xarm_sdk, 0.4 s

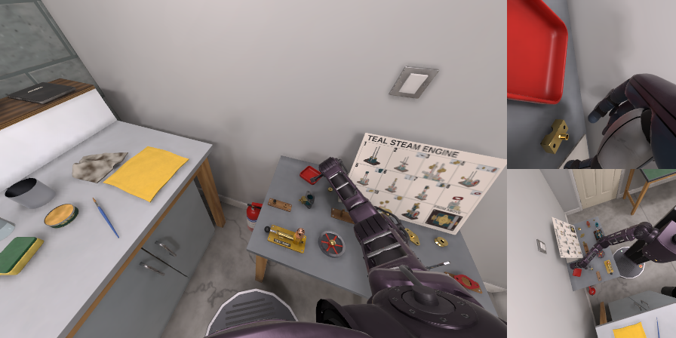R 567 -463 46, -8 -56 -82, 99 -17 1, 28, tips 12 12 105, 13 67 105, 6 37 62, -8 34 56, -18 33 50. Base. Camera 129 -16 650, 65 -11 -75, -17 -99 0
arm.set_servo_cartesian([567.0, -463.2, 45.7, 179.0, 34.8, 79.8])
arm.set_gripper_position(295)
arm.move_thumb(12.3, 11.5, 104.5)
arm.move_index(12.6, 67.5, 105.2)
arm.move_middle(5.7, 36.6, 62.2)
arm.move_ring(-8.5, 33.7, 55.7)
arm.move_little(-18.3, 33.1, 49.7)
base.move(0.0, 0.0, 0.0)

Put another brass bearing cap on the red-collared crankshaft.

arm.set_servo_cartesian([572.3, -466.0, 42.0, 179.1, 36.0, 80.8])
arm.set_gripper_position(297)
arm.move_thumb(12.4, 11.3, 104.5)
arm.move_index(12.6, 67.6, 105.2)
arm.move_ring(-8.8, 33.8, 55.3)
arm.move_little(-18.0, 33.1, 48.9)
base.move(0.1, 0.0, 0.0)
